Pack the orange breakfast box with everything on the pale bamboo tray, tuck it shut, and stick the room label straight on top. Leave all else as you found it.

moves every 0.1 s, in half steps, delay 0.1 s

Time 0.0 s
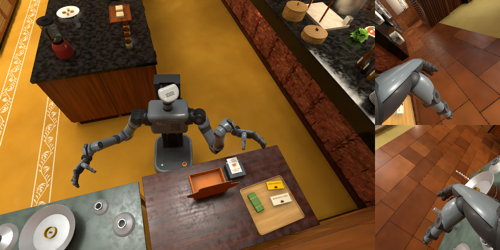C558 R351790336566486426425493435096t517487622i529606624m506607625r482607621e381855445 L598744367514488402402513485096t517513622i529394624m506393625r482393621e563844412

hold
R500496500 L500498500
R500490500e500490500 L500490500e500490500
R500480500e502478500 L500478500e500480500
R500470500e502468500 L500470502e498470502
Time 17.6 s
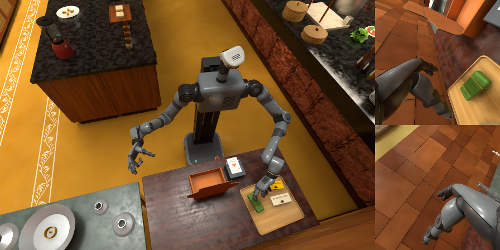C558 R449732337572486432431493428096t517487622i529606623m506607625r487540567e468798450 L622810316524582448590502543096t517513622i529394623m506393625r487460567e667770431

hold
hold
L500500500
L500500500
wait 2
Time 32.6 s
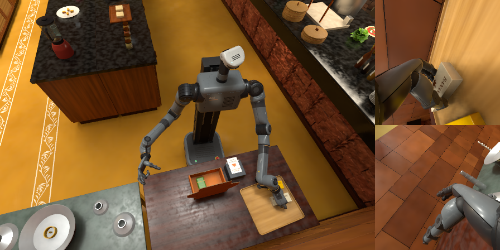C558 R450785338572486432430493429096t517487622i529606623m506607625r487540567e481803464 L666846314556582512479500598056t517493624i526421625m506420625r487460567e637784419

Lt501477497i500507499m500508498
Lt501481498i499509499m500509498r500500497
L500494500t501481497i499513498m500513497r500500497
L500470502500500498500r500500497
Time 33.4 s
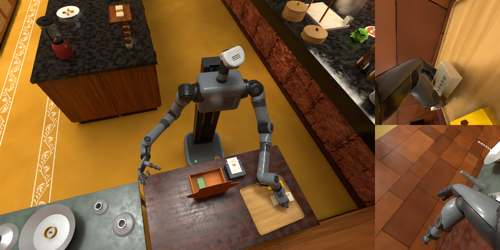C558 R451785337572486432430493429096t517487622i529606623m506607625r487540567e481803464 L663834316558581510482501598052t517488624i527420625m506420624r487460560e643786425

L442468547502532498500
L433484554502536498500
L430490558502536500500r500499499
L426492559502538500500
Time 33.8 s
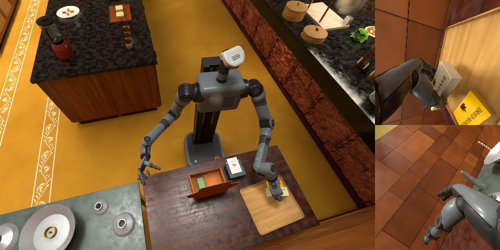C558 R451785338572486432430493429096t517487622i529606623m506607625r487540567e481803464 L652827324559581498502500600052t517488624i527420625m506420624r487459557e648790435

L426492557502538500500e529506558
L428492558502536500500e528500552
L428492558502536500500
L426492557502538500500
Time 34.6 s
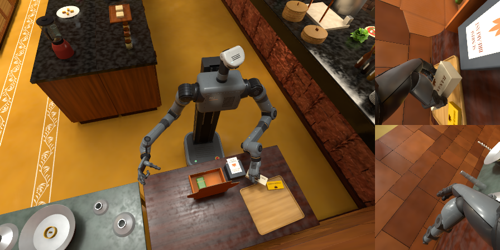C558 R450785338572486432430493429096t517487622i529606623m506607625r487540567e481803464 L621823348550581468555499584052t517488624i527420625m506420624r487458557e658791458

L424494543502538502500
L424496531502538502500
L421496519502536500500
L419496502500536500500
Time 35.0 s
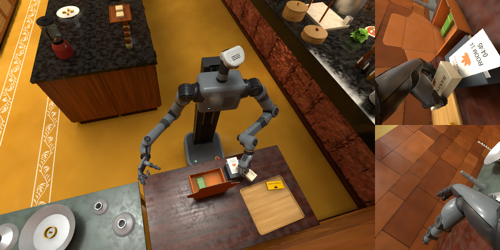C558 R451784338572486432430493429096t517487622i529606623m506607625r487540567e481803464 L604822358538581456576499565052t517488624i527420625m506420624r487458557e662789461

L416498492500538500500
L417500484502538500500
L416500478502536500500
L413500473502532502500
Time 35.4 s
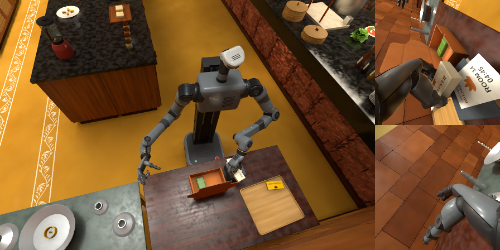C558 R451785338572486432430493429096t517487622i529606623m506607625r487540567e481803464 L584822356524581447592498539052t517488624i527420625m506420624r487458557e659787447

L409500471500526502500
L405502468500516502500
L405506466
L421506472
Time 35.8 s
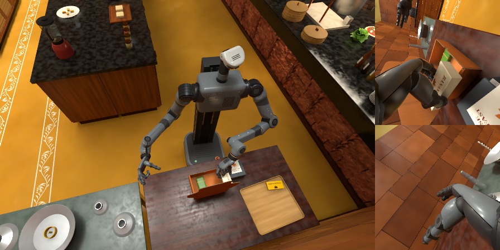C558 R451785338572486432430493429096t517487622i529606623m506607625r487540567e481803464 L567822350515582444597498524052t517488624i527420625m506420624r487458557e651788436

L442502481
L471500490
L492498497
hold
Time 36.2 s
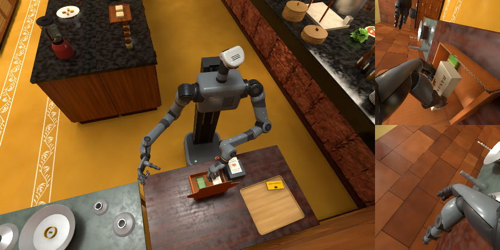C558 R450785338572486432430493429096t517487622i529606623m506607625r487540567e481803464 L553823345515582444597498524052t517488624i527420625m506420624r487458557e641790429

hold
L500522498500502502500
L500546496
L500564496
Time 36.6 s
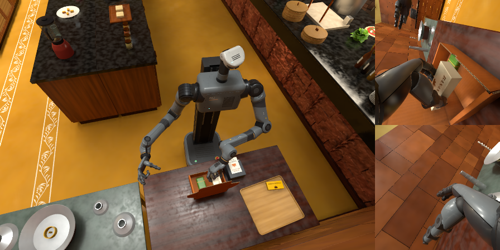C558 R450785338572486432430493429096t517487622i529606623m506607625r487540567e481803464 L554825345514582444597499523052t517488624i527420625m506420624r487458557e641790429

L500572496500500502500
L502568498
L500556500
L500542500
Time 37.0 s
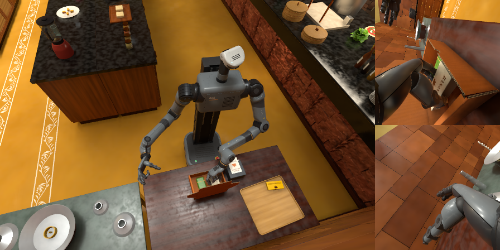C558 R451785338572486432430493429096t517487622i529606623m506607625r487540567e481803464 L554841344513582444597500523052t517488624i527420625m506420624r487458557e637794433

R498500502 L500532500
L500516500
hold
L500500502
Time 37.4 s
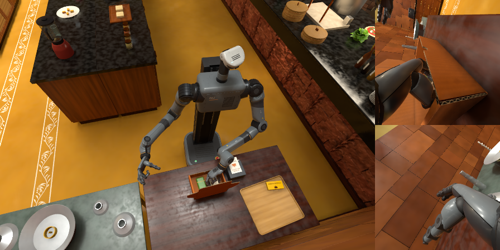C558 R450785338572486432430493429096t517487622i529606623m506607625r487540567e481803464 L554846344513582444597500523052t517488624i527420625m506420624r487458557e636795434

hold
Lt501484498i500507499m500508498r500499500
L500500500t500495500i500503500m500503500
L500498500t500501500i500499500m500499500r500501500
Lt500501500i500499500m500499500r500501500
R502498498 L502496500t500501500i500498500m500498500
Lt500502500i500498500m500498500
Lt500505500i501494500m500494500r500500502
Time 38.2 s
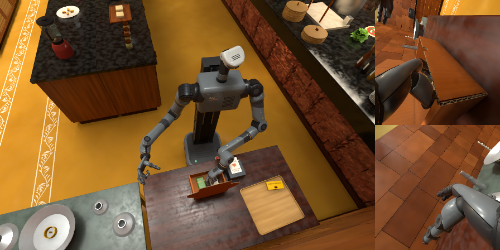C558 R450785338572486432430493429096t517487622i529606623m506607625r487540567e481803464 L554846344513582444597500523057t517491624i527418625m506418625r487458557e636795434

Lm500494500r500501505
Lt500503500r500501507
L500496500t500499500i500500501m500499500r500501506
L500470504i500501500m500501500r500500505
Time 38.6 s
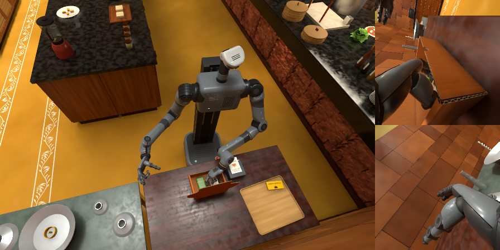C558 R450784338572486432430493429096t517487622i529606623m506607625r487540567e481803464 L554846344513582444597500523067t516495624i527412625m506412625r487459561e636795434

L499440508r500500503
L501414510
L506404515502498500500r500500501
L530418520502488500500
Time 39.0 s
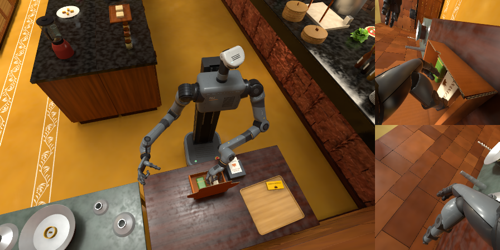C558 R450784337572486432430493429096t517487622i529606623m506607625r487540567e481803464 L554834346513582444597500523064t517494624i527413625m506413625r487460566e640793432

L558446523504476502500
L583474526503468504500
L597492528503464506500
L603500529505462507500
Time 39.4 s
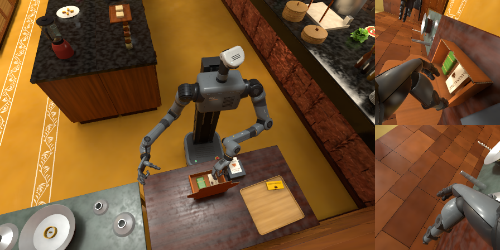C558 R450784337572486432430493429096t517487622i529606623m506607625r487540567e481803464 L565821351519583448593502537064t517494624i527413625m506413625r487460567e647792438

L605502527505462505500
L606502525505462505500
L606502523505462505500
R500500502 L603504515503462504500
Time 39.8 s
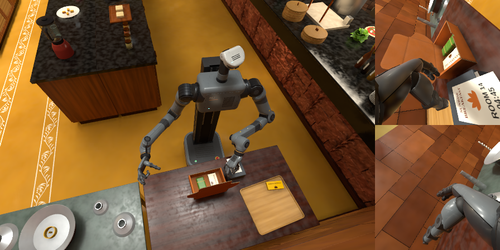C558 R450784337572486432430493429096t517487622i529606623m506607625r487540567e481803464 L587821357528586458579504561064t517494624i527413625m506413625r487460567e654793453

L604506505503460504500
L602508492505462505500
L601510480505462505500
L601512468503462504500
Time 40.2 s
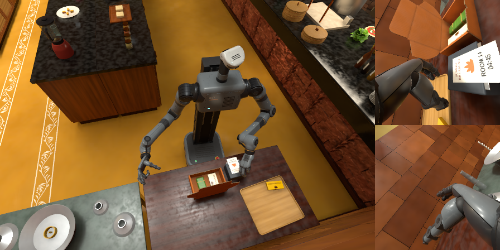C558 R450784338572486432430493429096t517487622i529606623m506607625r487540567e481803464 L610822358534589470559505581064t517494624i527413625m506413625r487460567e658792464

L601512462503462504500
L604512460503462504500
L601512462503462504500
L601512462503462506500
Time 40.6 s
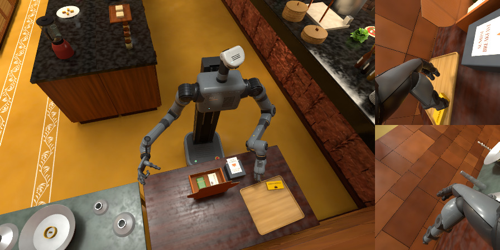C558 R450784338572486432430493429096t517487622i529606623m506607625r487540567e481803464 L632825351538591483533504594064t517494624i527413625m506413625r487460567e658792463

R500500498 L601512462503462506500
L597512464505464505500
L591510463503466504500
L572508471501474504500e502490466
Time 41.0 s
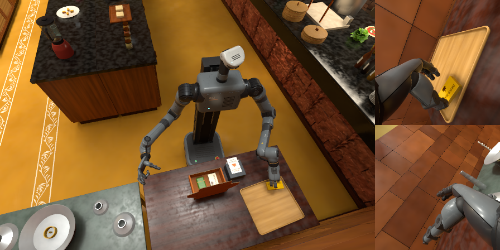C558 R450784338572486432430493429096t517487622i529606623m506607625r487540567e481803464 L654828344536593497505501600064t517494624i527413625m506413625r487460567e657792456

L547506482502484502500
L523502493500492500500
R500500502
hold
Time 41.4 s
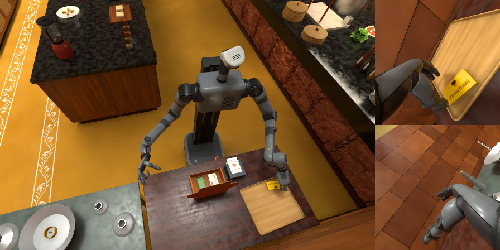C558 R451784337572486432430493429096t517487622i529606623m506607625r487540567e481803464 L665830339534594503491500600064t517494624i527413625m506413625r487460567e657790450

hold
L504526500t500502500i500497500m500498500
L506552501
L508560501i500498500
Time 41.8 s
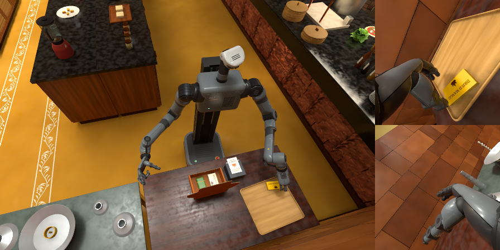C558 R450784338572486432430493429096t517487622i529606623m506607625r487540567e481803464 L665831339534594503491500600065t517494624i527413625m506412625r487460567e657790450

L506554501
L506548503
L504542502
L504526500
